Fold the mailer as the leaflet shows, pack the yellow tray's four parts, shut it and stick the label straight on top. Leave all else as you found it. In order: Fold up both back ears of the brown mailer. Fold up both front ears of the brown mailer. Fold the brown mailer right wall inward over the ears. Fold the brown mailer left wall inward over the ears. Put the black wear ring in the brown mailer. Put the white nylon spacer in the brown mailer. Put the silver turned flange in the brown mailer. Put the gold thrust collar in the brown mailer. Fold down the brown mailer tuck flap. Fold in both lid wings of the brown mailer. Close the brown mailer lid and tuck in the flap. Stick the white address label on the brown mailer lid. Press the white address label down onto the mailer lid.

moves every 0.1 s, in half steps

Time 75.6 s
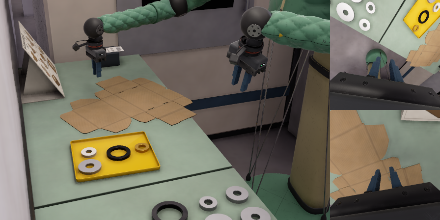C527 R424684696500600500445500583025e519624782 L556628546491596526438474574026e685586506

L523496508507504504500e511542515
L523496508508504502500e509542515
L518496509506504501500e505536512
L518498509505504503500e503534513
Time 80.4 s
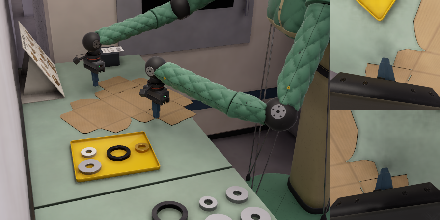C527 R418708719501600500433501574000e523628788 L491706639500600501434500575000e601665574

R507518498 L482534522498500501500
L494520509
hold
R502496499
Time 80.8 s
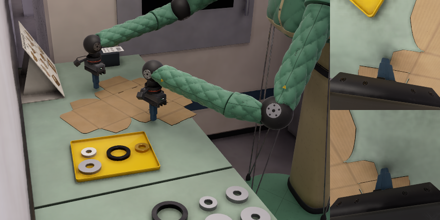C527 R418710719501600500433501575000e524629787 L489710641500600500434500575000e599666578

hold
L502498499
hold
R503494497 L502498499
R503492495 L501498496
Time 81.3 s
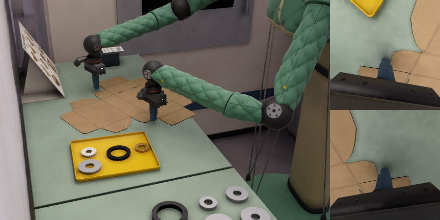C527 R418710719501600500433501575000e524629787 L489710641500600500434500575000e599666578

Re489492479
L503498497
hold
R502496499
hold
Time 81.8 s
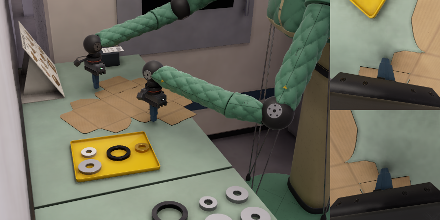C527 R419710719501600500433500574000e523628787 L489710640499600500434500575000e599666577

R502500499 L502500500
R502502499 L502504500
R502504499 L502508499
R502506500 L502508499
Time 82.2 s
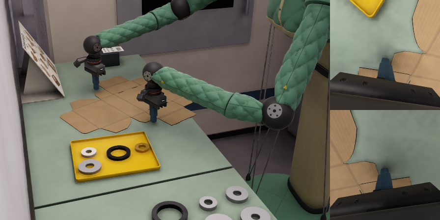C527 R418711718501600500433501574000e523629786 L489712640499600500434500575000e599666578

R502506500 L502506499
R502506499 L502506500
R502506499 L502506500
R504506499 L502508499
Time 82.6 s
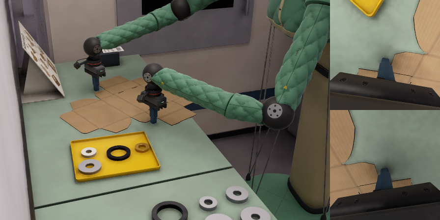C527 R418713718500600500433500574000e523629785 L489713640499600500434500575000e600666578

R502494499 L502498499
hold
hold
hold
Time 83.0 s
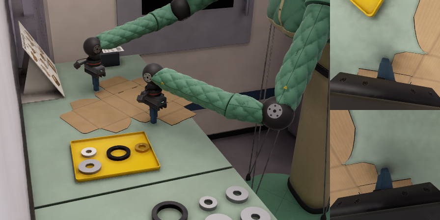C527 R418713718501600500433501574000e523629785 L489713640500600500434500575000e600666578

hold
hold
R505496495500500502500 L496498501
R509498490 L491498502500498500500
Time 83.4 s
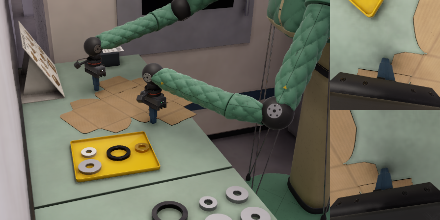C527 R419712718500600500433500574000e523629786 L488713640500600500433500575000e599666578

R510498486 L490498508
R512498487 L491496510
R511494490 L493494511
R508488494 L496490507
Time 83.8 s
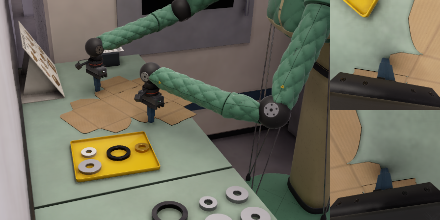C527 R420712716500600500433500575000e524630786 L486713642500600500433500574000e597666580

R508480494 L499480506
R508472492 L497472505
R511466488 L494464509
R514462485 L491458512
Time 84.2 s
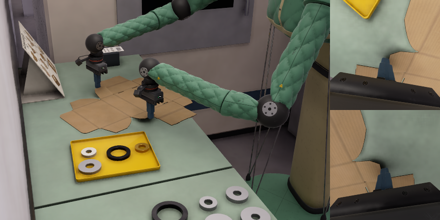C527 R421707715499600500433499575000e524629788 L486707642500600499433501574000e596666580

R517458482 L487456517
R522458477 L482458522
R526462470 L477462527
R532466465 L473464534
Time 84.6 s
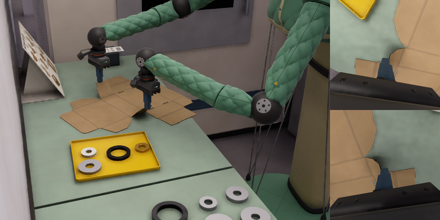C527 R425698711499600500433499575000e524628790 L482698647500600500433500574000e590664583

R533474461 L470472536
R535482460 L468482537
R535492460 L467492539
R538500458e497508479 L467502539
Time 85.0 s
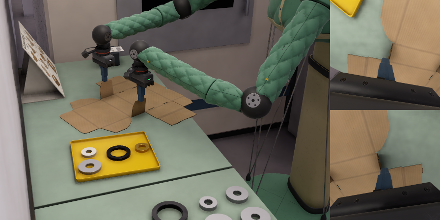C527 R432694703499600500433500575000e524629790 L475694655500600500433500574000e582662590

R535516460 L470516536
R532528463500498500500 L471522532
R529538468 L477528527e471490532
R525532473 L482532522
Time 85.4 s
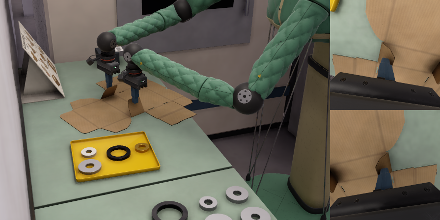C527 R438700696500600500433500574000e526632787 L468701661500600500433500574000e577661597

R524534477 L484534521
R521536481 L487534519
R516534486 L490532514
R511528490 L494528509
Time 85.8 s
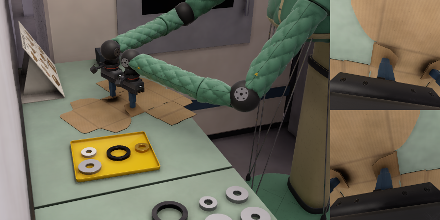C527 R441708693500600500433500574000e528636785 L465708665500600500433500574000e575661601

R506520493 L497522505
R503512495 L500512500
L502504499
hold
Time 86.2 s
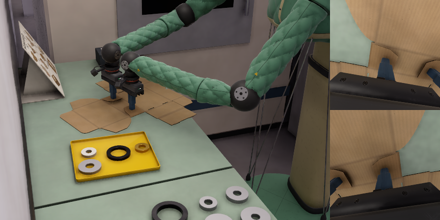C527 R442710692499600500433500574000e528637783 L465710666499600500433500574000e575662603

hold
R497472505 L508472492
R488442515 L517444482
R474428530 L529430466
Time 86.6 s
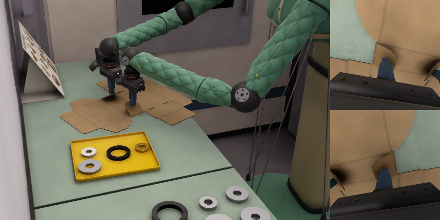C527 R439703694500600500433500574000e527635785 L467703663499600500433500574000e576662600

R466438543 L543438455e514496454
R455460554e478468505 L554462444e527500445
R455486563 L560488443
R490502572 L574506476
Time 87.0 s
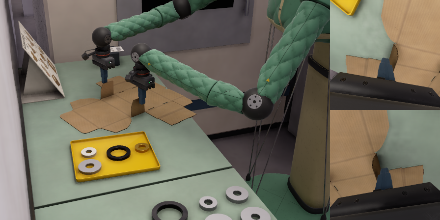C527 R430697707500600500433500574000e525629790 L478697653499600500433499574000e584663588

R533512581 L587510516
R552514586 L593512540
R554512588 L596514545
R555512584 L592514542e544522505
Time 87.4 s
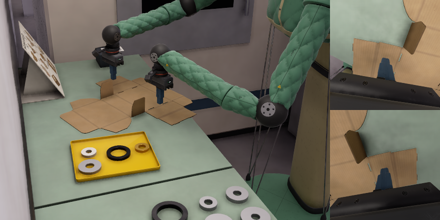C527 R441700725499600500433500574000e533630808 L498700661499600500433499574000e597669587

R553514582 L591516540
R552514579 L588516535
R553516582e543492567 L591516538
R553514582e543488565 L593514540
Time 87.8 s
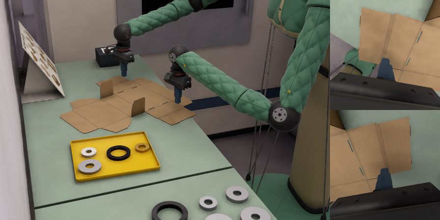C527 R452704743499600500433500574000e544629825 L517704670499600500433500574000e609674588

R550512577e541486558 L588514537
R545516565e536492544 L572518533
R538522547 L553524526
R525528523 L530528518
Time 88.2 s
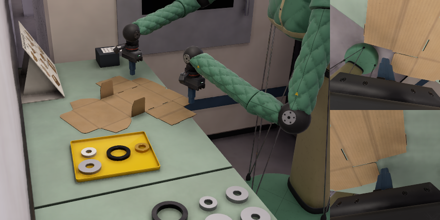C527 R460708756499600500433500574000e553626837 L531709677499600500433500574000e619678589

R513528505 L510530509
R507518498 L501520502
hold
hold
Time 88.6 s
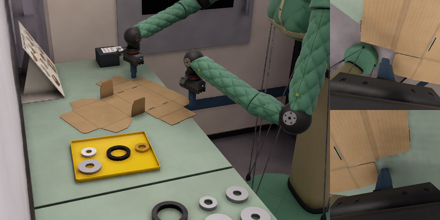C527 R461712757500600500433500574000e555628837 L531712678500600500433500574000e620679590

hold
hold
hold
R505500495 L497502503
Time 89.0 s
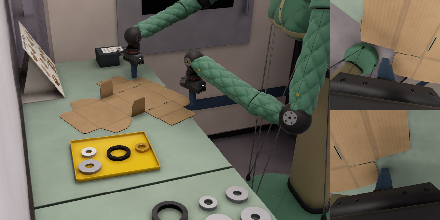C527 R461712757500600500433500574000e555628837 L531712678500600500433500574000e620679590

R508502492 L494504509
R511500490 L493502511
R511496488 L493498511
R511492490 L494494509
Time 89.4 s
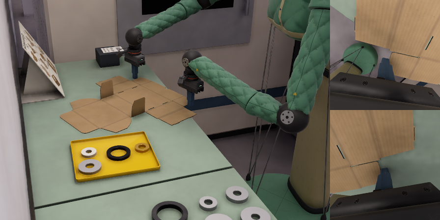C527 R463713755500600500433500574000e555628837 L529713680500600500433500574000e619679593

R510488492 L497490505
R508482492 L497482503e481494503
R509474490 L497472503
R510466486 L494464507
